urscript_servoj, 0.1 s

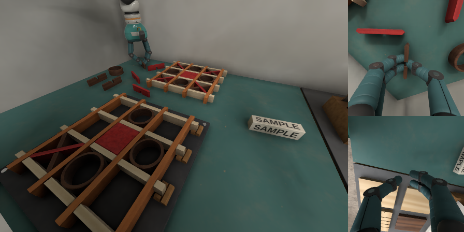R joints 86 53 -77 130 85 -84 64, 313 -101 920, 0 1 -100, 86 51 0, 15, tips 0 -17 145, 12 15 147, -12 16 146. L joints 78 70 -98 46 118 -65 -34, 518 573 845, 5 -1 -100, -94 34 -5, 0, tips 0 8 144, 12 -9 146, -12 -9 146. Torso joints 481. Base. Head 42 42. Camera 170 56 1042, 55 50 -67, 67 -74 0
servoj([1.5077, 0.9289, -1.3389, 2.2727, 1.4829, -1.4591, 1.1216]) # right
rq_move(224) # right
set_thumb([0.000, -0.017, 0.145]) # right
set_index([0.012, 0.015, 0.147]) # right
set_middle([-0.012, 0.016, 0.146]) # right
servoj([1.3612, 1.2298, -1.7071, 0.7952, 2.0614, -1.1336, -0.5945]) # left
rq_move(255) # left
set_thumb([0.000, 0.008, 0.144]) # left
set_index([0.012, -0.009, 0.146]) # left
set_middle([-0.012, -0.009, 0.146]) # left
set_torso([0.481])
set_base([0.000, 0.000, 0.0000])
set_head([0.7346, 0.7307])

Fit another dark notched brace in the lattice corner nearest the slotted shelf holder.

set_middle([-0.012, 0.016, 0.147]) # right
servoj([1.3803, 1.2489, -1.7046, 0.8174, 2.0503, -1.1494, -0.5831]) # left
set_thumb([0.000, -0.022, 0.124]) # left
set_index([0.012, 0.016, 0.133]) # left
set_middle([-0.012, 0.016, 0.133]) # left
set_base([0.000, 0.000, 0.0001])
set_head([0.7328, 0.7302])
